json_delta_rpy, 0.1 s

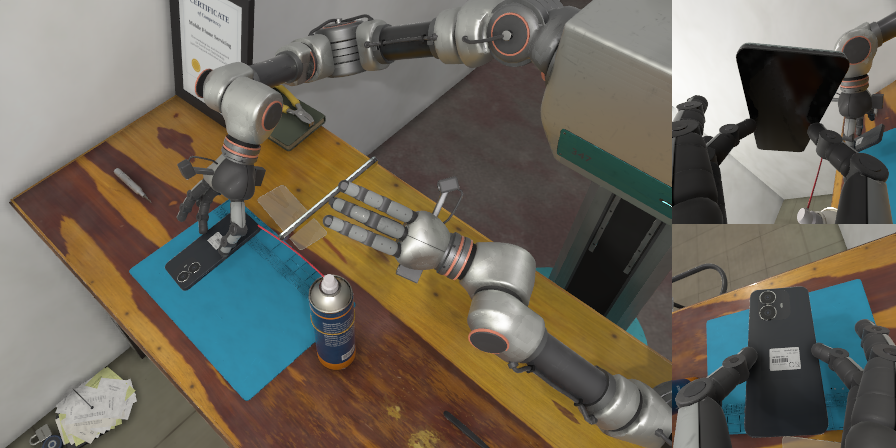R 602 -473 126, 62 9 -78, -12 -97 -20, 56, tips 0 -38 144, 23 77 145, 0 36 147, -23 103 128. L 515 -241 324, 38 -89 25, -44 -42 -80, 53, tips 0 34 145, 23 -82 144, 0 -37 147, -23 -82 144. Camera 865 129 975, -40 -44 -80, -70 71 -4

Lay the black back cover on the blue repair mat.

{"right": {"position": {"x": 5.4, "y": 4.6, "z": -19.4}, "rotation": {"roll": -2.6, "pitch": 0.5, "yaw": 1.4}, "grip": 0.33}, "left": {"grip": 0.31}}
